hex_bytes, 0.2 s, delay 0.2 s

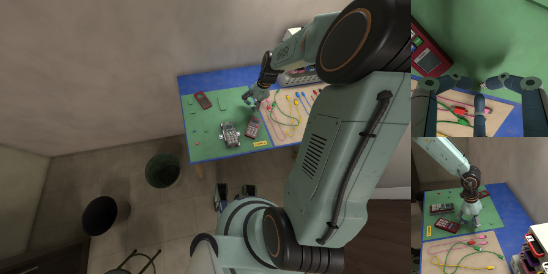R 247 594 444, -1 100 -1, 1 1 100, 24, tips 0 -20 133, 18 10 133, -18 10 133. Base. Camera 619, 0 91 41, 100 0 0

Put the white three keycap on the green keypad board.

7EF806808800800800D40800800800800800800800800800800800800
